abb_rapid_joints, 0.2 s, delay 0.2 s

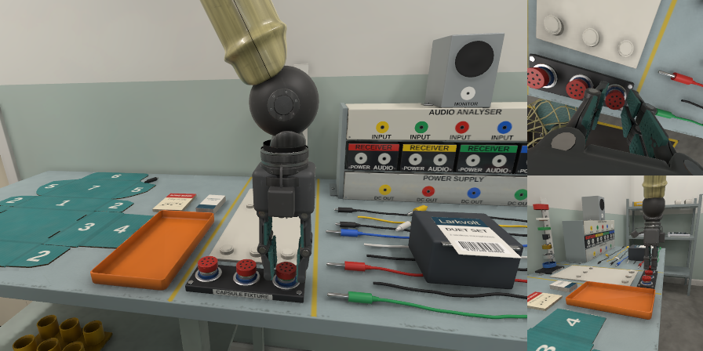R joints 137 14 -49 130 -113 25 97, 379 -591 50, -1 -1 -100, -46 -89 1, 34. Torso joints 616. Base. Camera 5 -450 316, 91 -27 -31, -29 -96 -3
MoveAbsJ [136.8,14.1,-48.5,130.2,-112.8,24.8,96.5], vmax, fine, tool0;
g_MoveTo 33.6;
Set_torso [615.6];
Set_base [0.0,0.0,0.0];

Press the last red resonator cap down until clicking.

MoveAbsJ [136.9,12.6,-49.7,130.3,-113.8,26.6,97.5], vmax, fine, tool0;
Set_base [0.2,0.0,0.0];
